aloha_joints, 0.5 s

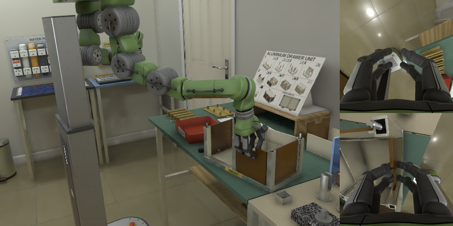R joints 61 6 53 37 155 110 -101, 366 -622 122, 21 1 -98, -97 -8 -21, 0, tips 18 -8 145, 18 7 146, -18 7 145, -18 -8 146. L joints 37 -20 88 43 123 144 -126, 408 443 236, 0 0 -100, 84 -54 0, 18, tips 18 17 146, 18 -17 146, -18 -17 146, -18 17 147. Torso joints 832. Base. Camera -364 -1404 621, 44 84 -30, 87 -48 -6
[0.644, -0.355, 1.542, 0.752, 2.144, 2.513, -2.205, 0.14, 0.018, 0.017, 0.146, 0.018, -0.017, 0.146, -0.018, -0.017, 0.146, -0.018, 0.017, 0.147, 1.073, 0.099, 0.923, 0.648, 2.711, 1.925, -1.771, 0.00, 0.018, -0.008, 0.145, 0.018, 0.007, 0.146, -0.018, 0.007, 0.145, -0.018, -0.008, 0.146, 0.832, 0.000, 0.000, 0.000]

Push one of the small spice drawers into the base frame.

[0.645, -0.356, 1.542, 0.752, 2.145, 2.513, -2.206, 0.15, 0.018, 0.017, 0.146, 0.018, -0.017, 0.147, -0.018, -0.017, 0.146, -0.018, 0.016, 0.146, 1.072, 0.087, 0.969, 0.653, 2.683, 1.982, -1.801, 0.05, 0.018, -0.012, 0.145, 0.018, 0.010, 0.145, -0.018, 0.012, 0.145, -0.018, -0.011, 0.146, 0.832, 0.000, 0.000, 0.000]
